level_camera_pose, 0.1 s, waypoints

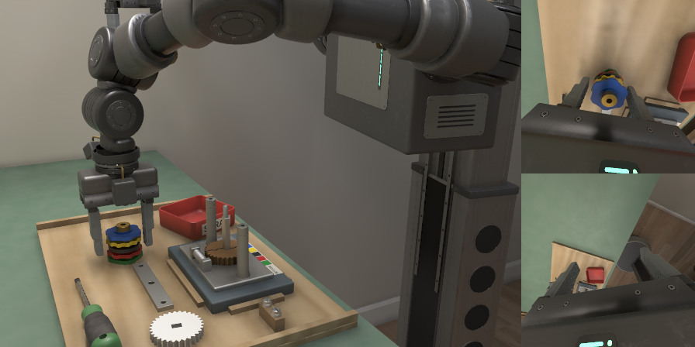R -257 71 1119, 0 100 0, 49 0 87, 110. L -215 351 753, 0 100 0, 89 0 46, 66. Camera 1239, 0 30 95, 100 0 0
R436518530500600500549500587110 L446588438500600500589500546066

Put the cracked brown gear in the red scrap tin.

L446579438500600500589500546066
